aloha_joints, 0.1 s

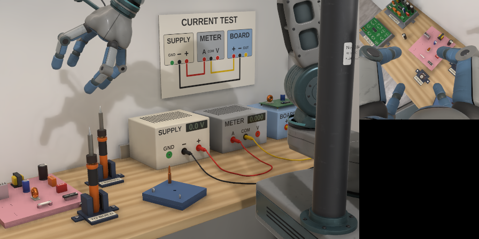R joints -6 -68 6 92 4 46 142, 384 495 334, 21 55 -81, 36 -81 -46, 99, tips 0 -59 157, 59 0 158, 0 59 157, -59 0 157. Torso joints 580. Base. Camera -683 594 477, 93 -28 -23, -29 -96 -2
[-0.104, -1.181, 0.099, 1.612, 0.070, 0.800, 2.482, 0.62, 0.000, -0.059, 0.157, 0.059, 0.000, 0.158, 0.000, 0.059, 0.157, -0.059, 0.000, 0.157, 0.580, 0.000, 0.000, 0.000]

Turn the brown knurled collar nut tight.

done
